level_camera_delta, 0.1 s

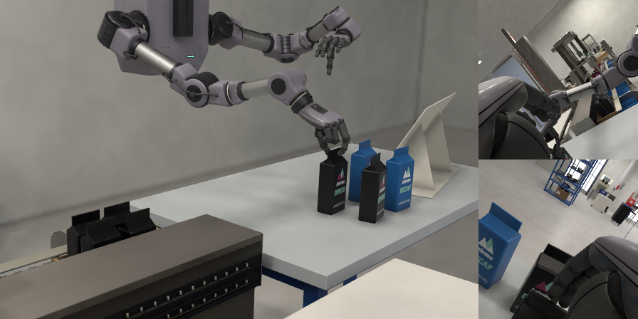R 265 384 1671, 25 97 -1, 79 -20 -57, 24, tips 15 27 124, 22 66 125, 5 66 125, -11 40 66, -27 38 59. L 295 201 2183, -26 82 -50, 39 57 73, 96, tips 15 12 123, 26 -106 124, 5 -106 125, -16 -106 122, -40 -102 103. Base. Camera 1354, 1 24 97, 100 -3 0

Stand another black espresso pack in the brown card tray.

R500503500500500499499t500503500i500498500m500499500r500500499l500500500 L500500500500500500500t500500500i500500500m500501500r500499500l500500500 B500500500
